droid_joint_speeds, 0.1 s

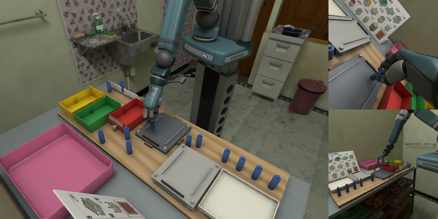R joints -25 39 114 -10 0, 558 244 957, 1 0 -100, 91 42 1, 12, tips 15 33 124, 23 59 125, 5 61 125. Torso joints 739. Base. Camera 878 754 1486, -46 -63 -63, -81 58 2

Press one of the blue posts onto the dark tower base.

[0.10, -0.39, 0.83, -0.47, 0.03, 1.00, 0.000, 0.000, 0.000, 0.000, 0.000, 0.000, 0.000, 0.000, 0.000, 0.000, 0.000, 0.000, 0.00]
